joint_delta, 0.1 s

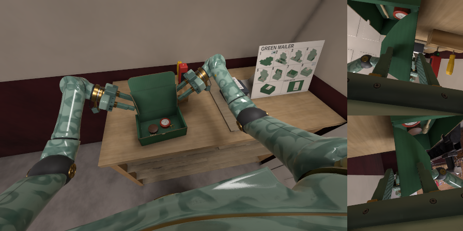R joints 48 19 -15 62 130 -126 -36, 533 -152 163, -14 85 -51, -99 -16 0, 44. L joints 46 8 -13 68 117 -122 -32, 528 62 162, -13 -84 -52, 99 -15 -1, 44. Torso joints 405. Base. Head -15 53. Camera 118 -19 573, 58 -16 -80, -26 -97 0

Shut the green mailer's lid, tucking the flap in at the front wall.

R486481501527468535507493 L490477499510463534496493 E500500
